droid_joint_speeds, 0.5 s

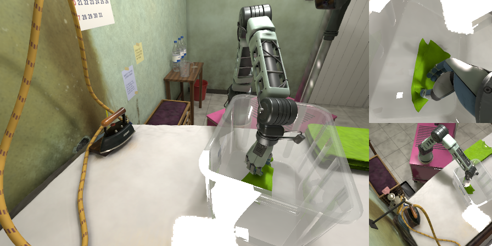R joints -42 21 13 102 -15 51 56, 619 397 834, -46 -5 -88, 88 10 -47, 31, tips 13 18 105, 18 61 105, 3 62 105, -10 62 102, -23 63 92. Camera 1065 638 1327, -41 -72 -57, -86 52 -3

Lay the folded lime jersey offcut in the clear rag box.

[-0.04, -0.13, -0.07, -0.15, 0.08, 0.32, 0.35, 0.62, 0.000, 0.000, 0.000, 0.000, 0.000, 0.000, 0.000, 0.000, 0.000, 0.000, 0.000, 0.000, 0.000, 0.000, 0.000]
